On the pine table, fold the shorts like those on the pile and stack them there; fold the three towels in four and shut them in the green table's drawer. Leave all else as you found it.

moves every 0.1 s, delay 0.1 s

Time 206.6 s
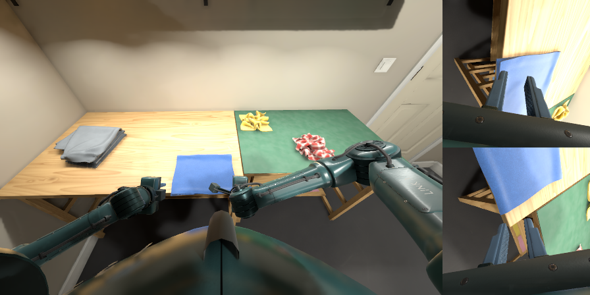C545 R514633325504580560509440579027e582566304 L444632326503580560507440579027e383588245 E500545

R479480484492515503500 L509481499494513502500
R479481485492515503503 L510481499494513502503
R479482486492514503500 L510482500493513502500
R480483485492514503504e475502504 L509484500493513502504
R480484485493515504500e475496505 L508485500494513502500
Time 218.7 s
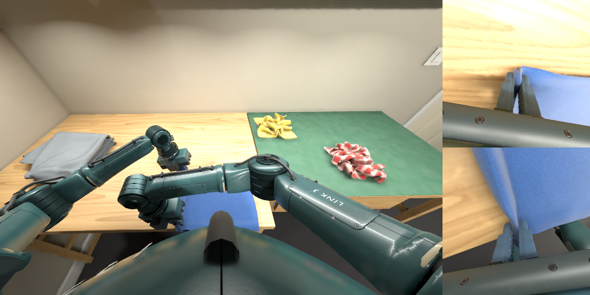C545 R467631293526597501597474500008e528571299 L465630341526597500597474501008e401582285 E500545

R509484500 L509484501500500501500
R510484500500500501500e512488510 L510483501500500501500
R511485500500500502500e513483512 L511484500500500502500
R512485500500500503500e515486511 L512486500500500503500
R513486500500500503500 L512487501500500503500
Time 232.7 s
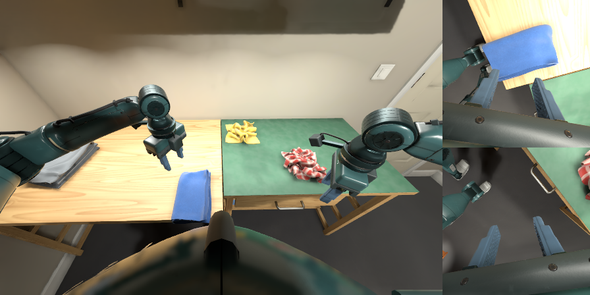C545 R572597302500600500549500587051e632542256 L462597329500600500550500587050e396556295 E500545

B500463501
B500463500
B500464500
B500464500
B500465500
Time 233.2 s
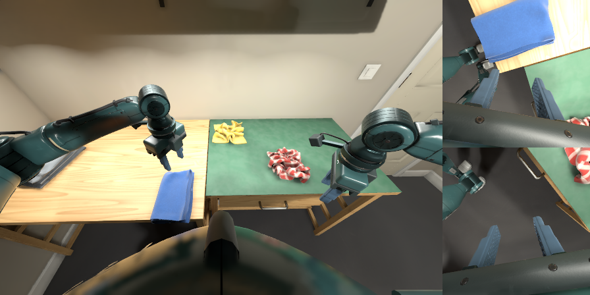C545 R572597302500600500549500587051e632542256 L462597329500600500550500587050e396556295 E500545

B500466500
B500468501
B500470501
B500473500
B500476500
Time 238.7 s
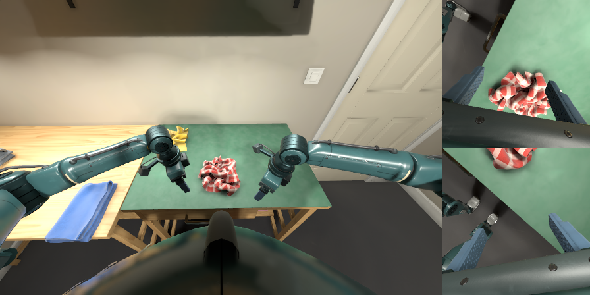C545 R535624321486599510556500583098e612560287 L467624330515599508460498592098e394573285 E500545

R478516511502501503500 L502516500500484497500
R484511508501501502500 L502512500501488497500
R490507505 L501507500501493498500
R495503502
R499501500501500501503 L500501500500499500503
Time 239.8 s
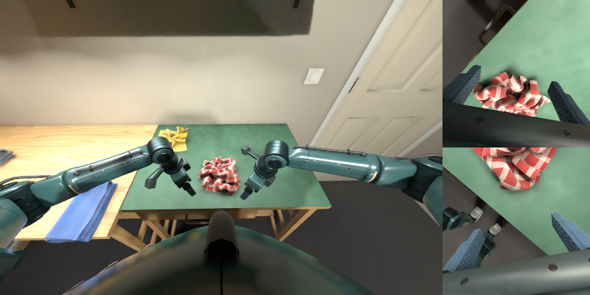C545 R527630325483598511556500583095e605564291 L468629330517598512442500581098e395576284 E500545

R494507512499492496500 L507506506497490502500
R493509515499490496486 L509508507497488502484
R492510516498489496500 L510508507497487503500
R492511516498488495486 L510507507497487503487
R493511516499488495500 L510507507496487503500e519502512
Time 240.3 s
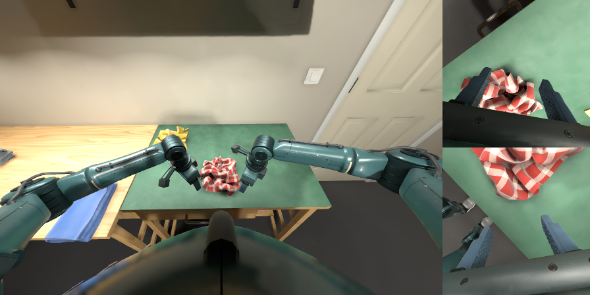C545 R523635333489599506539499592063e595565298 L473633334510599508425502566064e404580288 E500545

R493510516499489496486 L510507508496487503487
R493510516498489496500 L510507508497487503500
R493510516498489495487 L510508507497487503487
R493510516499489495500 L510508507497486503500
R493509516499489496493 L510507507497487503494
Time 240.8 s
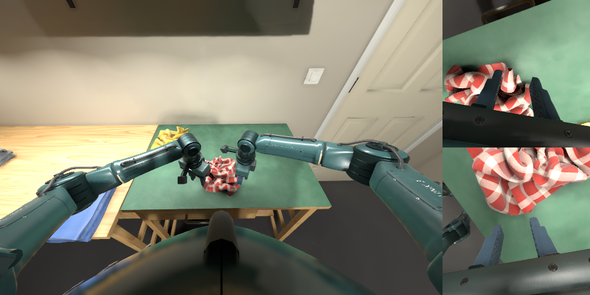C545 R520641342497600501518499598038e583566303 L478638338502600502410501544040e415582293 E500545

R495507512499492497500 L508505505497491502500
R497505507500495498500 L505503503498494501500
hold
hold
R500500500
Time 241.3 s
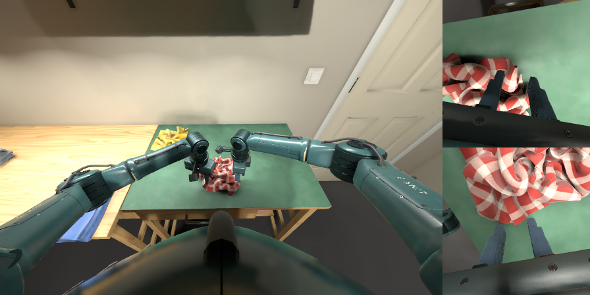C545 R518643346500600500509500600033e577567305 L481639339500600499406500535036e420582295 E500545

hold
hold
hold
R499500500
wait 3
R500501500 L501501501
R499502500500499500500 L501503501
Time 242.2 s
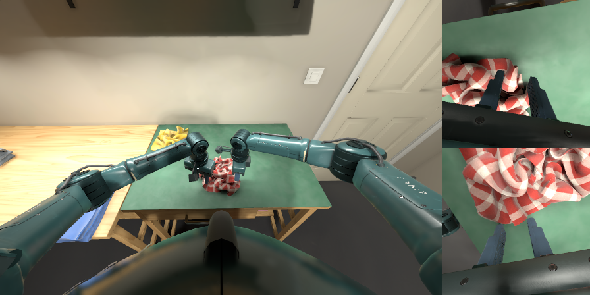C545 R518643346500600500510500600033e577567305 L481639339500600499406500535036e420582295 E500545

R499504500500498500500 L502505501
R500505500 L502506500
R500505501500499500500 L502505500501500500500
R500504501500498500500 L501505501
R500504500 L501506501
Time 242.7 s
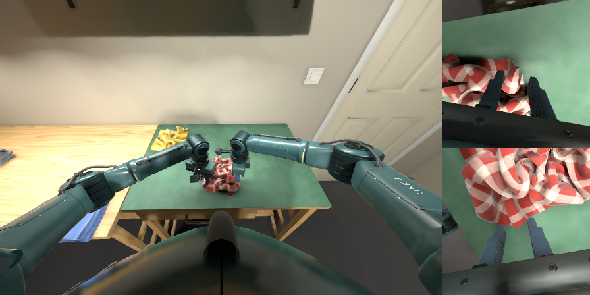C545 R517645346500600500507500600033e576568305 L482642340500600500406500535036e421583295 E500545

R500505500500499500500 L502506500
R500505500500499500500 L502505500
R500505500500499500500 L501505500
R500506500 L500505500
R500506500500499500500 L500505500500499501500
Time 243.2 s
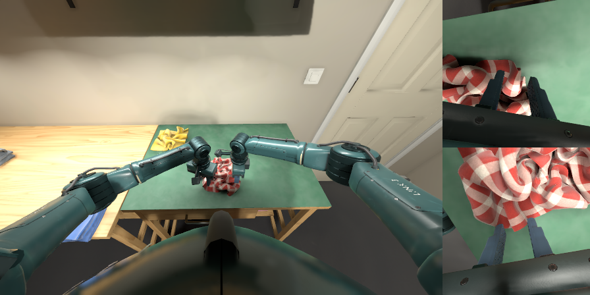C545 R517648346500600500505500600033e575570304 L482645340500600500406500535036e422584294 E500545

R500505500 L500506500
R500505500 L500506500500500500500
R499506500 L500505500
R499506501 L500504500
R500505501 L500505500
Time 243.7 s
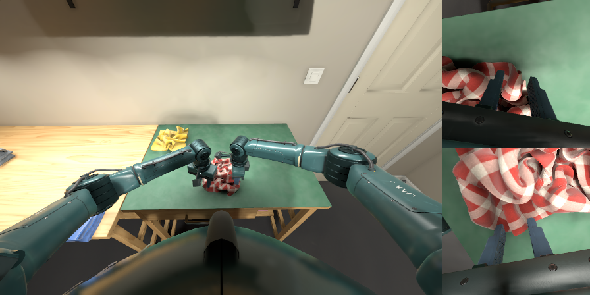C545 R517651346500600500504500600033e574571304 L482648340500600500406500534036e423585294 E500545

R501505500 L500505500
R501506500e498499501 L500504500
R500506500 L500504500
R499505500 L500504500
R500504499 L500503500
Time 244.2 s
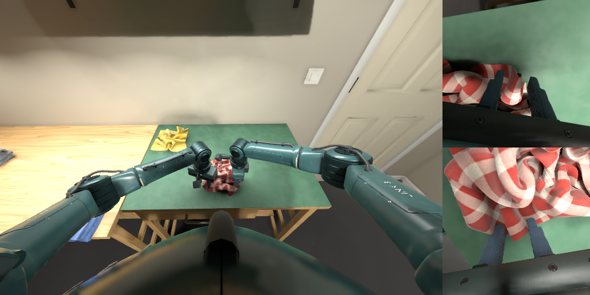C545 R517654346500600500504500600033e573572304 L482651340500600500406500534036e424586294 E500545

hold
hold
R500500500500500500466 L500500500500500500464
hold
hold
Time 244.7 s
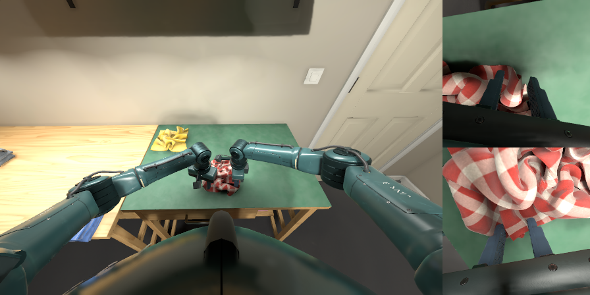C545 R517655346500600500504500600027e573572304 L482651340500600500406500534031e424586294 E500545

hold
hold
hold
hold
hold
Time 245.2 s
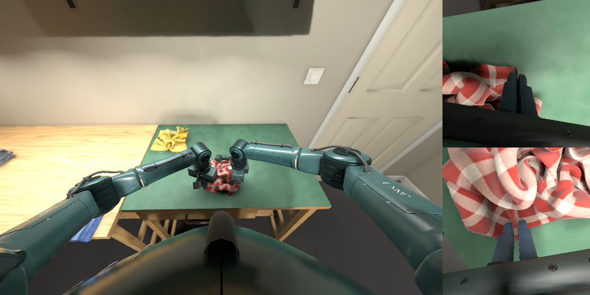C545 R517655346500600500504500600009e573572304 L482651340500600500406500534003e424586294 E500545

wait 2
R501495500 L500495500500501500500
R503488500 L499489500500502500500
R506481500 L499482501500503500500
R509477500 L499477500500503500500
R510476500 L499476500500504500500
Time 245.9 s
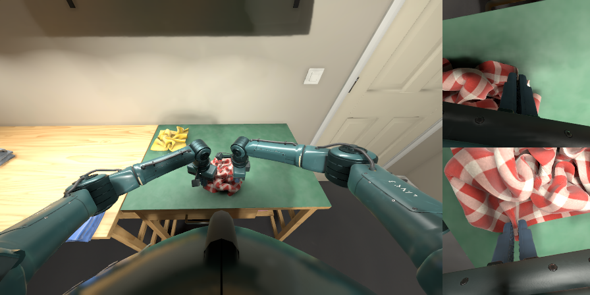C545 R519649346500600500504500600006e577568304 L482645340500600500407500538003e422584295 E500545

R510476500 L499476500500504500500
R512476501501499500500 L499477501502505500500e493489506
R514477502503499500500 L499477502504506501500
R514478502505500500500 L499478501505506501500
R515478502506500500500 L499478502506506501500
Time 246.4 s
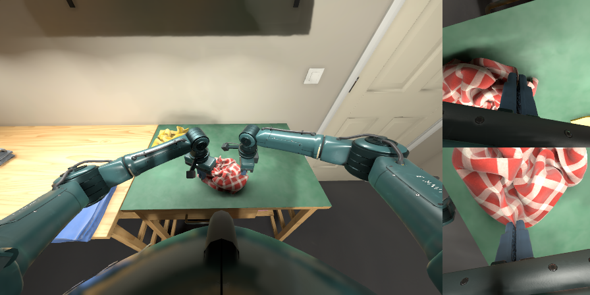C545 R526635347500600504503496600003e587562303 L481632340499600505411497546003e418578297 E500545

R516479502507500500500e520485495 L499479503506507502500
R517480502507500500500 L499479504506507502500
R518481502506500500500 L499480504506506502500
R518481502506500500500 L499481504506506501500
R519481502506500500500 L499482504506507501500
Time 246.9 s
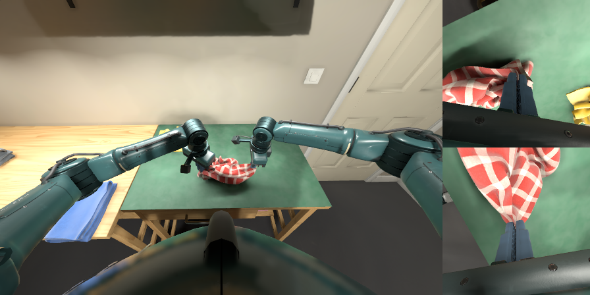C545 R535624348500599516503484599003e599555299 L481620342498599517418488556003e415574299 E500545

R520482502506500500500 L499482505506507502500
R520483502506500500500 L499482505506506502500
R521484502507500500500 L500483504506506501500
R522484502506500500500 L499483505506506501500
R523485503506500500500 L499484506506506502500
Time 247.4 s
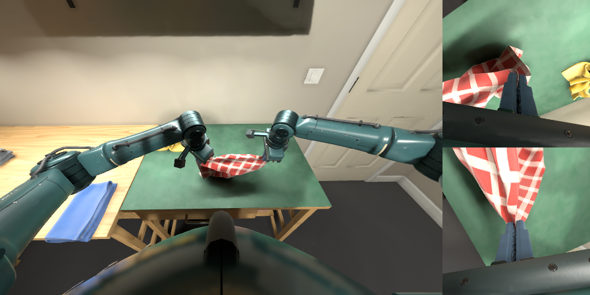C545 R547614349499596528503472596003e610550291 L480610344498596529426480564003e412569300 E500545

R523486503506500499500 L499485506506506502500
R525487502506501499500 L498486505506505502500
R526488502506501499500 L497487505505505502500
R527489502506501499500 L496488506505505502500
R523492503504501498500 L495491505504503503500
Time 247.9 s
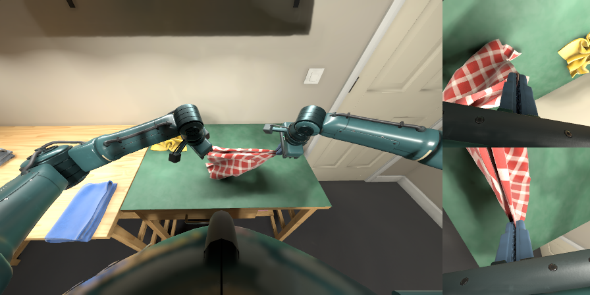C545 R558607350497592539503461592003e619547282 L481602347502592539434472569003e411566300 E500545

R518496502502502497500 L493495503503500503500
R514500502 L492499503501499503500
L491501502
R511502501
hold
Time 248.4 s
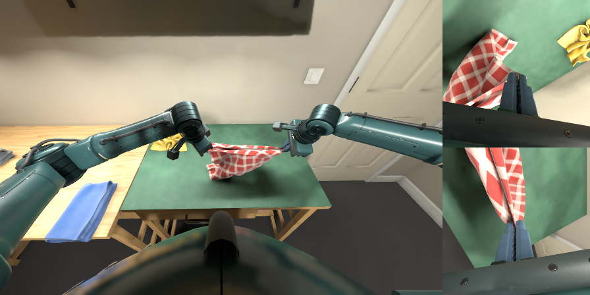C545 R561604350496591542503458591003e621547280 L482599348504590543437469571003e410565300 E500545

hold
hold
hold
hold
hold
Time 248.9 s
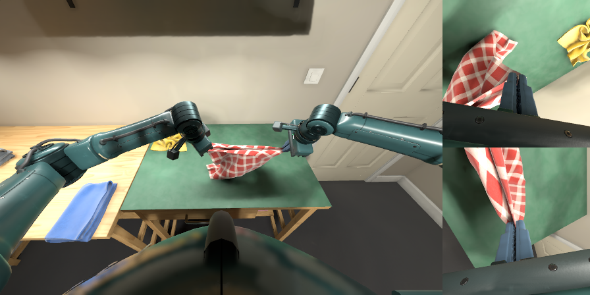C545 R561604350496591542503458591003e621547279 L482599348504590543437469571003e410565300 E500545

hold
hold
hold
hold
hold
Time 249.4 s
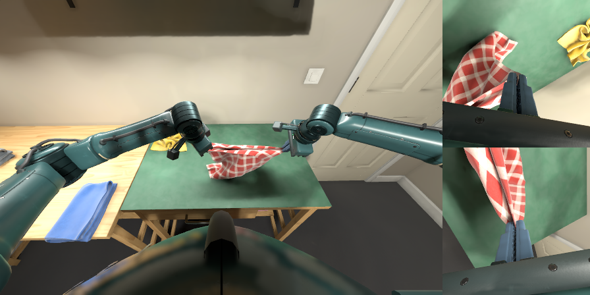C545 R561604350496591542503458591003e621547279 L482599348504590543437469571003e410565300 E500545

hold
hold
hold
hold
hold
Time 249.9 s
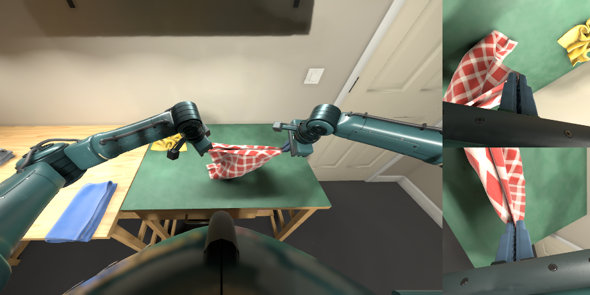C545 R561604350496591542503458591003e621547279 L482599348504590543437469571003e410565300 E500545

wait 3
R509502501 L491501501
R507502501 L493501501
R505502501 L495502501
R503502501e498496504 L496502501
R502502501 L496501501
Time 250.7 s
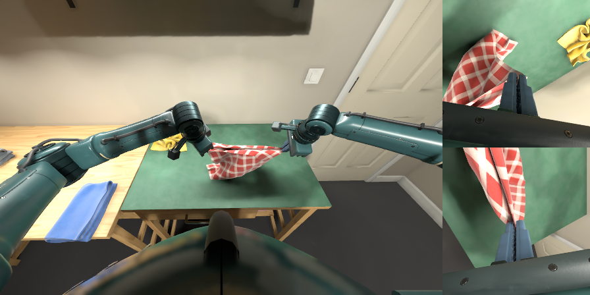C545 R560604350497591542503458591003e620546281 L483600348503590543437469571003e411565301 E500545

R503501501
R504501501
hold
hold
hold
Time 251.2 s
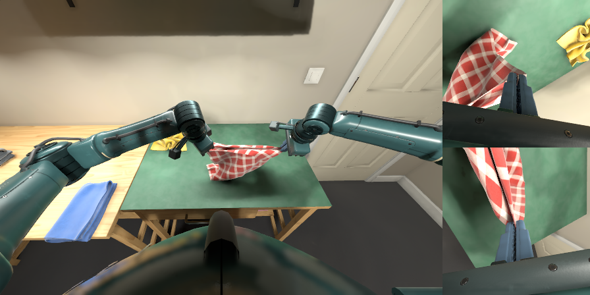C545 R559604350498591542503458591003e619546282 L483599348502590543437468570003e412565301 E500545

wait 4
R510501500 L502501500e504496503
R515502500 L509501499
R521503500 L515501498
R524503501 L520502498
R525502501 L523502497
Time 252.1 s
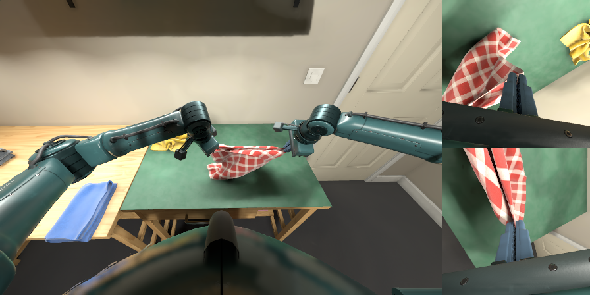C545 R565605350499591542503458591003e622546277 L489600347502591542436468570003e419565304 E500545

R525503501 L524501497
R524504501 L524502497
R523505502 L525502496
R522506502 L525502495
R522506502 L525503495
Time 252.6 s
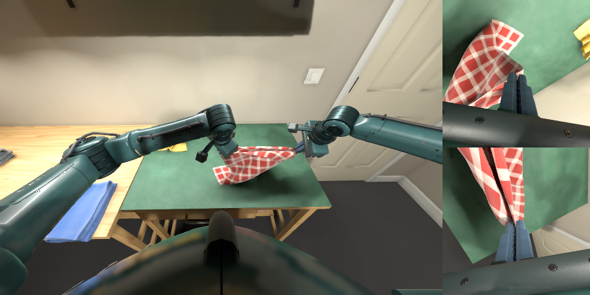C545 R577606351499591542503458591003e626545271 L504600345501591542436468570003e432566307 E500545

R521507502 L526503494
R520510503 L525504493
R516514504499500499500 L521506491500501501500
R511518505498499499500 L515508489499504502500
R503521507496497499500 L507510487497508503500
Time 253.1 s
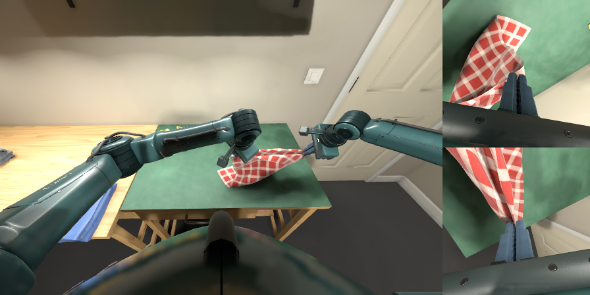C545 R586612353500591541503459591003e627547269 L516602341500591542438467571003e443567308 E500545

R497523508494495498500 L501511488495511504500
R494524508494495497500 L497511490495511505500e496497501
R493524509495496498500 L496511491496510505500e496499500
R491523509495497498500 L495511491497509504500e495502499
R490523509496497498500 L494512491497509504500
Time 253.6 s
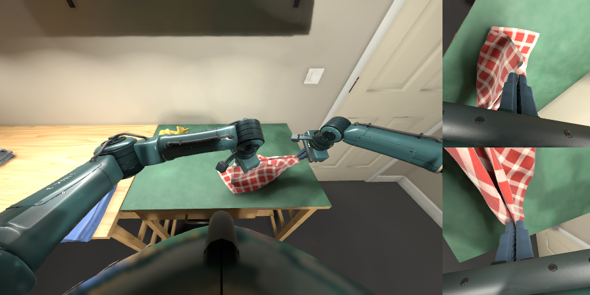C545 R584625357500595531494469595003e620552279 L517608336501593536455468584003e441567307 E500545

R489523509496497498500 L492512493497508504500
R489522509496498498500 L491511493497507503500
R489521510497498498500 L491510493497507503500
R488521509497498498500e481508517 L489510493497506503500
R488521509497498498500e480508517 L488511493497506503500
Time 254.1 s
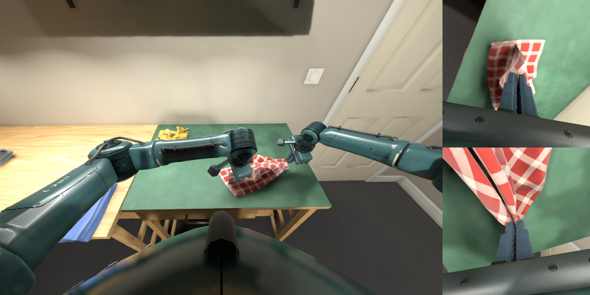C545 R577637362500597523488477597003e610557289 L513615332501595531470470591003e437569306 E500545

R487520510498498498500e479510515 L487511494497506504500
R487521509498498498500e478512514 L486510494497505504500
R488519509498499498500e478511513 L486509493497505503500
R493515507 L488507494498504502500
R498509505500500498500 L491503496498502502500
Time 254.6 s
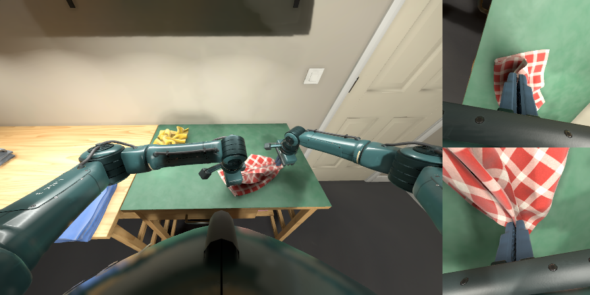C545 R567648366500598518484483597003e599563296 L507620329500596528481473594003e432571305 E500545

R502505504
L496500498499500502500
hold
R507501502 L497499498
R500500500500500500500
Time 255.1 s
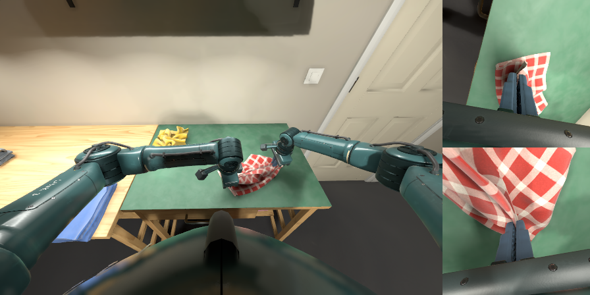C545 R566649367499599517483483597003e598564297 L506621329500596527482473595003e431571305 E500545

hold
hold
hold
R505501501501501498537
hold
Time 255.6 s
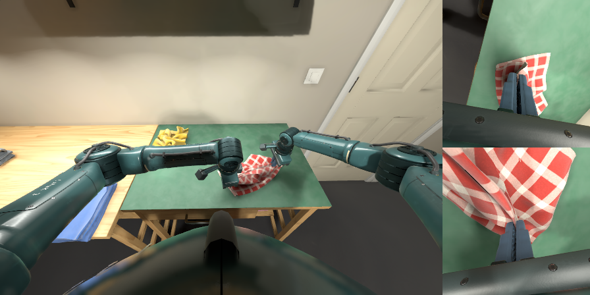C545 R564649367498599516483483597005e597564297 L505621329499596527482473595003e431571305 E500545

hold
R499500501500500500500
hold
hold
hold
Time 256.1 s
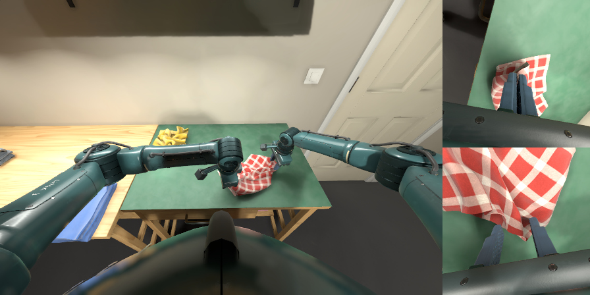C545 R566649367499599517483483597040e597564297 L505621328498596526482474595003e431570305 E500545

hold
hold
hold
hold
hold
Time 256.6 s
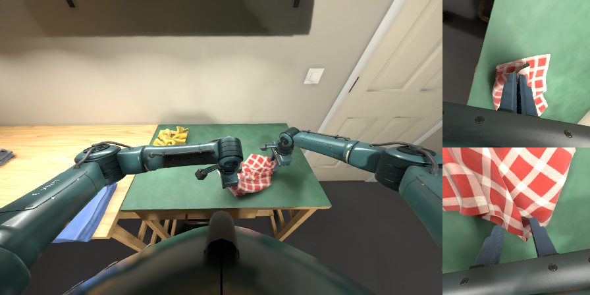C545 R566649367499599517483483597040e597564297 L505621328498596526482474595003e431570305 E500545

hold
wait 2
R506495501501501498500
R510488501
R509481501500500499500
R508476501
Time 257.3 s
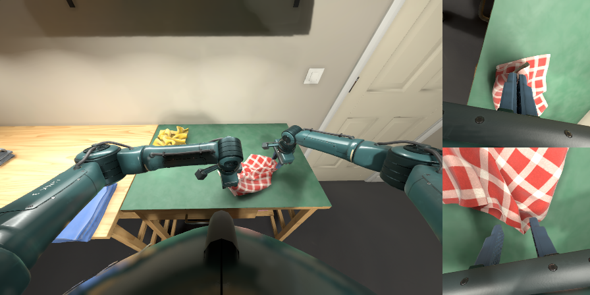C545 R569644367502598518483483597040e600561296 L505621328498596526482474595003e431570305 E500545

R505474500500499500500
R503474500499497500503
R501478500498491499500
R500482500497486498500
R499484499496484498500
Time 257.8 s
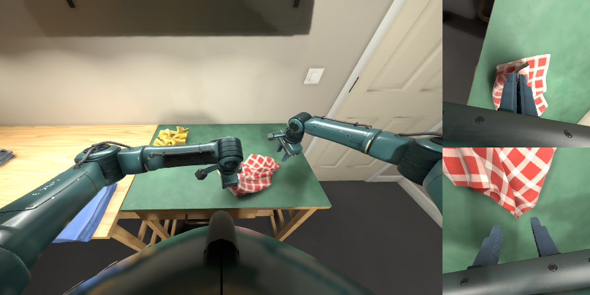C545 R570632367501599515471486595043e603555295 L505621328498596526482474595003e431570305 E500545

R498484499496484499503
R497486499496484499500e497489505
R497486499496484498500e496490505
R496488499496484498500
R495490499496484499504
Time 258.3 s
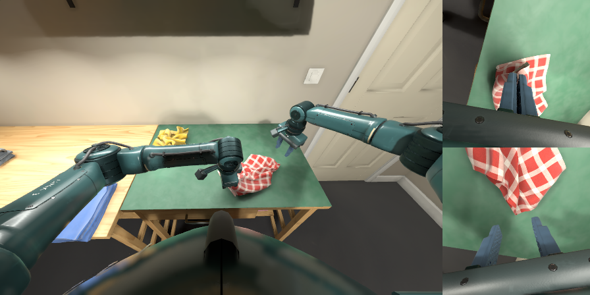C545 R569624367500600508442494582046e602551298 L505621328498596526482474595003e431570305 E500545

R494492499496484498500
R493494499497485498500
R494497499498488499500
R496498500498493500500
R498499500499497500500
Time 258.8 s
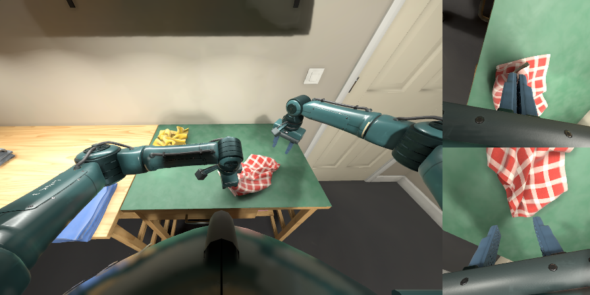C545 R566621366501600502424499565050e599550300 L505621328498596526482474595003e431570305 E500545

R499500500
hold
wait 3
R500502500 L500499500
R500506500e499504501 Le500503501
R500510500e499508501 Le500506502
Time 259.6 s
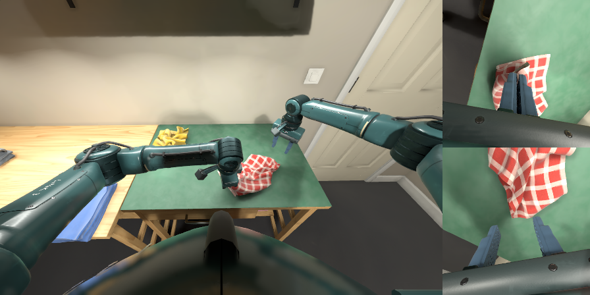C545 R565621366501600503424499565050e599551300 L505620328498596526482474595003e431571305 E500545

R500512500e500513501 Le500508503
R500515500e500516500 Le500509504
R500517500e500518500 Le500510504
R500518500e499519500 Le501510503
R500518500e499518500 Le501509503
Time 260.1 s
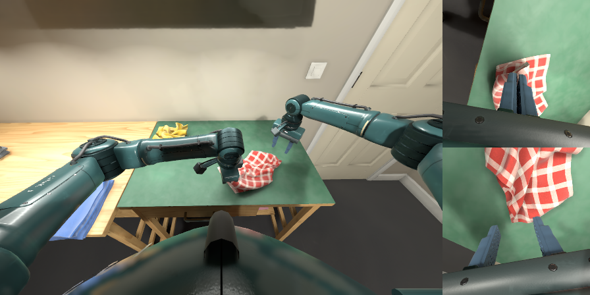C545 R565621366501600502424499565050e599551300 L505611328498596527482474595003e431567307 E500545

R500519500e499518501 Le501509503
R500517500e500517501 Le501510503
R500514500e500515500 Le502509503
R500511500e500512500 Le501507502
R500508500e500508500 L501500501e501504502
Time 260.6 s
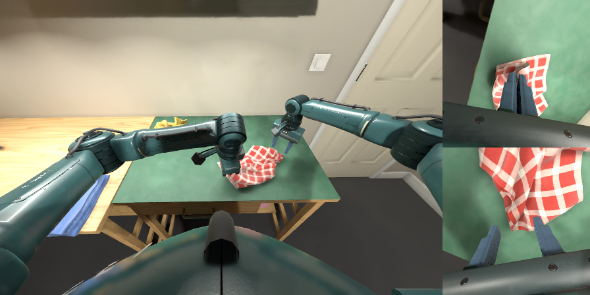C545 R565621366501600502424499565050e599550300 L505602328498596526483474595003e432563308 E500545

R500505500e500505500
L500501500
hold
hold
hold
R494497499500496500500 L499500499
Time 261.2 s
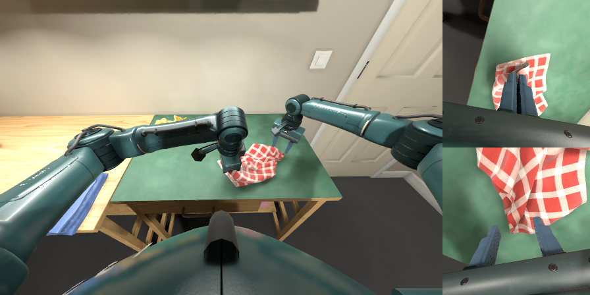C545 R565621367501600503424499565050e599550300 L505600328498596527483474595003e432561309 E500545

R487494498499492500500 L499499497
R479491498499488500500 L499499495
R474490498499485500497 L499499495e497495501
R472491497500483500500 L499498495e496491502
R471493497500483500500 L498498495e497490502
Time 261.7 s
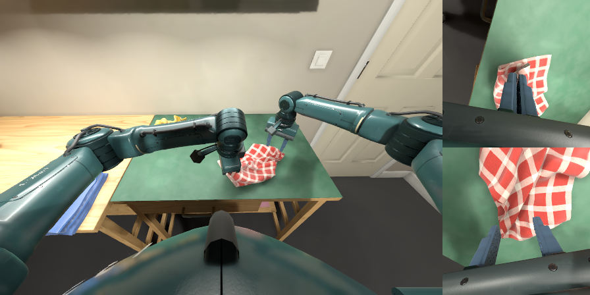C545 R555617365501600501412500548047e595548303 L505600326498596527483474595003e431559309 E500545

R470496497499484500500 L498498495e497494501
R470497498499484500500 L498499495
R470498498499483500500 L498499496
R469498497499483500497 L499499496
R467500497500484499500 L498500496
